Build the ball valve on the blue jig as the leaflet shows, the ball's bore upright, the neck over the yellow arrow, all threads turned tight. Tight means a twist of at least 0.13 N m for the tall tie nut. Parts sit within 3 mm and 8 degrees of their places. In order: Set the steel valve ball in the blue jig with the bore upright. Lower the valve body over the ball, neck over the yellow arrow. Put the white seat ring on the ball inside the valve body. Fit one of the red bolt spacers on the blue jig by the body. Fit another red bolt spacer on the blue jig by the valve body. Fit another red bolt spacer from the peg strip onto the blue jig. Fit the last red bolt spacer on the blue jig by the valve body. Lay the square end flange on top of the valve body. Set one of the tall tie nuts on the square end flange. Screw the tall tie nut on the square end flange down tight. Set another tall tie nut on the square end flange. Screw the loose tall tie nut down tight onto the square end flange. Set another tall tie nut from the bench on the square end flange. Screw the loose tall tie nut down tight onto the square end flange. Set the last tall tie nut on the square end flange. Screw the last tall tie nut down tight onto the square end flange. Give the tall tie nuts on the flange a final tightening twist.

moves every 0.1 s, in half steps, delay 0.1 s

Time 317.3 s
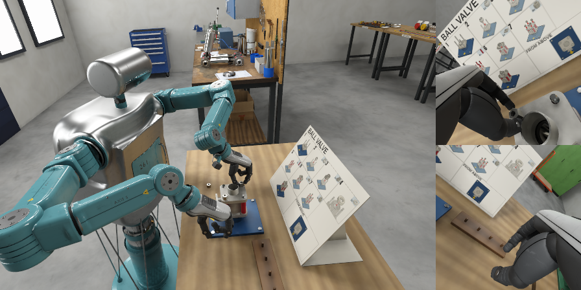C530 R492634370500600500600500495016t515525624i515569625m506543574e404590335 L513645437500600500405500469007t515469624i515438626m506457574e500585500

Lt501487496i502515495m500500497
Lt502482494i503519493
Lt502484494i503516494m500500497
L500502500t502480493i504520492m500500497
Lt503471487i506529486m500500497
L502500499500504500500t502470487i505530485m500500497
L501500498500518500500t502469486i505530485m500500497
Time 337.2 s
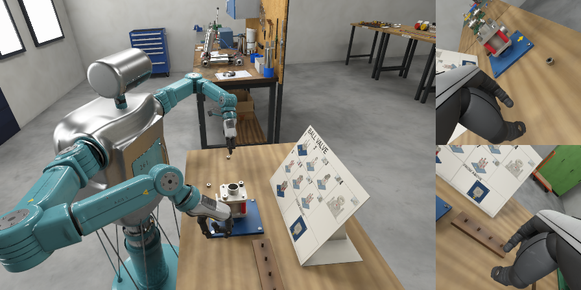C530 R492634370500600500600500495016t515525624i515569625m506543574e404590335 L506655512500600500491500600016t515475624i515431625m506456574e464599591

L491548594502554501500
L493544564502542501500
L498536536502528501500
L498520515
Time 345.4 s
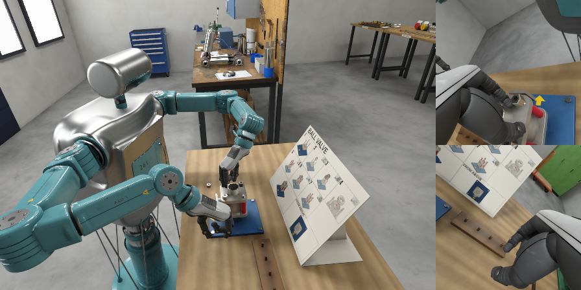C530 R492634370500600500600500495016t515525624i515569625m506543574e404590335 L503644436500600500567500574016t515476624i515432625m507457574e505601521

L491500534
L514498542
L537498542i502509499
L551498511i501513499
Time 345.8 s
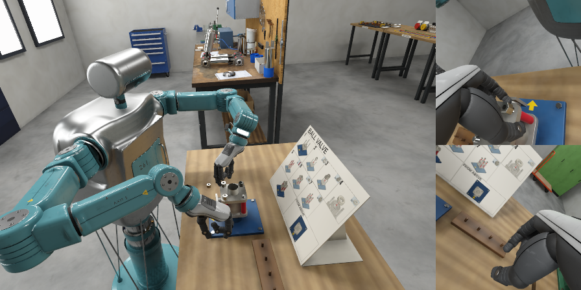C530 R492634370500600500600500495016t515525624i515569625m506543574e404590335 L499644442500600500567500574021t515475624i515421626m507457574e505601527

L548498470i500510499
L507502450i499501500e501494452
L471504454i499497500e501492465
L460504482
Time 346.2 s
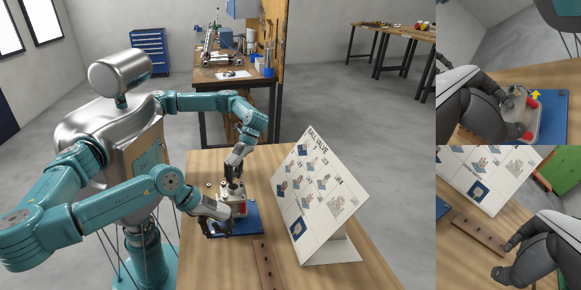C530 R493634370500600500600500495016t515525624i515569625m506543574e404590335 L507644439499600500567500574015t515476624i516434625m507457574e505601522

L465502510i500498500
L478500527
L489500534
L512500542
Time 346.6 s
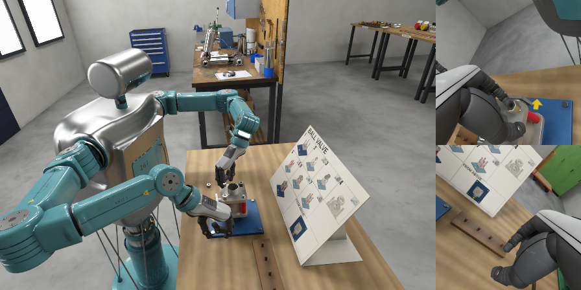C530 R492634370500600500600500495016t515525624i515569625m506543574e404591335 L500644438500600500567500575019t515475624i514426626m507457574e505601524

L537498542i501508499
L553498510i501511499
L548498470i500508499
L507502450i499501500e501494450
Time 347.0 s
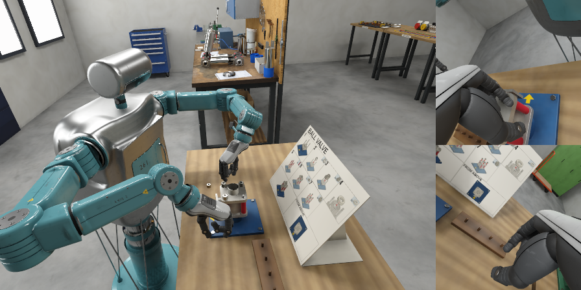C530 R492634370500600500600500495016t515525624i515569625m506543574e404591335 L503644445500600500567500574017t515475624i516430625m507457574e505602528

L471504454i499498500e499492467
L458504483
L463502510i500498500
L478500527
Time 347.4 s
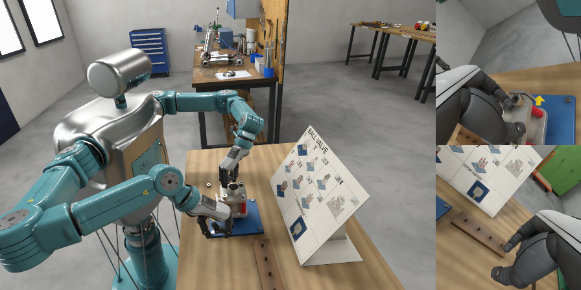C530 R492634370500600500600500495016t515525624i515569625m506543574e404590335 L502644436500600500567500574016t515475624i515432625m507457574e505601521

L489500534
L514500542i501505500
L537498542i501508499
L551498511i500511499
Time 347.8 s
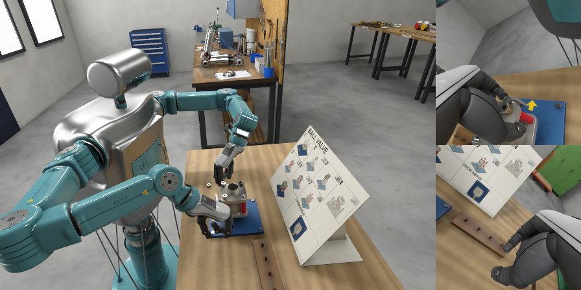C530 R492634370500600500600500495016t515525624i515569625m506543574e404590335 L499644441500600500567500574020t515475624i515424626m507457574e505601527

L548498470i499508499
L509502450i500501500e501494450
L471504454i500498500e501492465
L458504483
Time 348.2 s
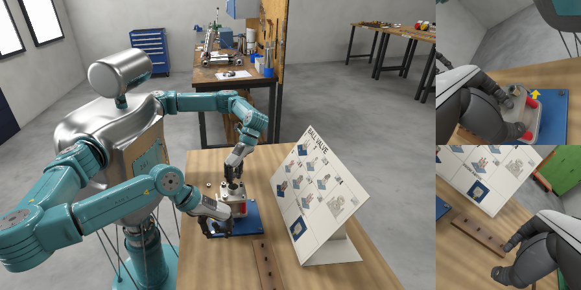C530 R493634370500600500600500495016t515525624i515569625m506543574e404590335 L507644439499600500567500574015t515476624i515434625m507457574e505601522

L464502512
L478500527i500499500
L489500534
L514498542i501505500
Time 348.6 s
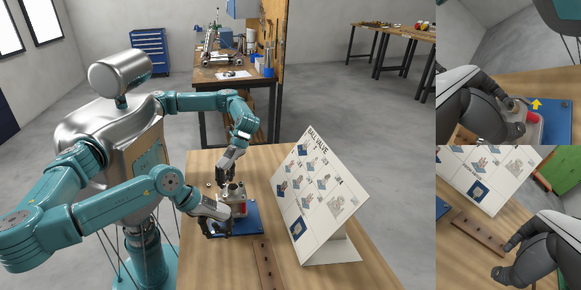C530 R492634370500600500600500495016t515525624i515569625m506543574e404591335 L500644438500600500567500575019t515475624i514426626m507457574e505601524

L537498542i501508499
L553498510i500511499
L548498470i499508499
L507502450i500501500e501494450
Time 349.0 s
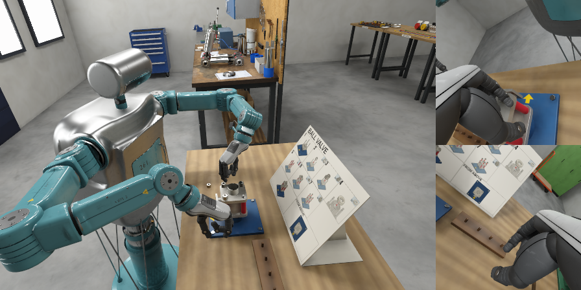C530 R492634370500600500600500495016t515525624i515569625m506543574e404591335 L505644445500600500567500575016t515476624i516432625m507457574e505602528

L471504454i500498500e499492467
L458502483i500497500
L463502510
L478500527
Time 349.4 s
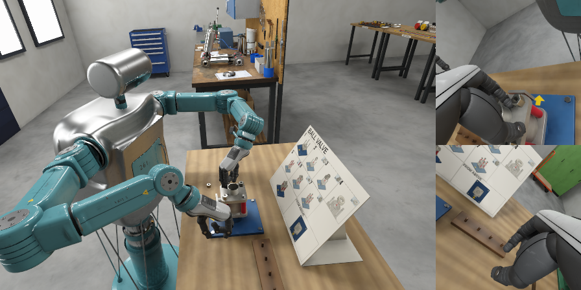C530 R492634370500600500600500495016t515525624i515569625m506543574e404590335 L502645436500600500567500574016t515475624i515432625m507457574e505601521

L489500534
L514500542
L537498542i501508499
L551498511i500511499
